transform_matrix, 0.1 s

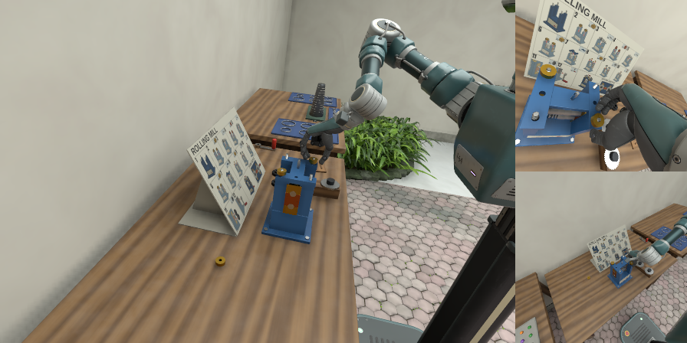R 445 -114 984, 1 -1 -100, 91 -42 1, 35, tips 15 22 124, 24 71 125, 6 72 125, -10 40 66, -21 39 60. Base. Camera 473 690 1362, 15 -86 -49, -97 -22 8
matrix: 0.423 0.906 0.011 0.445 0.906 -0.423 -0.007 -0.114 -0.002 0.013 -1.000 0.984; gripper: 0.035; thumb: 0.015 0.022 0.124; index: 0.024 0.071 0.125; middle: 0.006 0.072 0.125; ring: -0.010 0.040 0.066; little: -0.021 0.039 0.060
base: 0.000 0.000 0.000

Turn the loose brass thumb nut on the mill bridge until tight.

matrix: 0.336 0.942 0.016 0.444 0.942 -0.336 -0.007 -0.114 -0.001 0.018 -1.000 0.984; gripper: 0.034; thumb: 0.014 0.022 0.124; index: 0.024 0.072 0.125
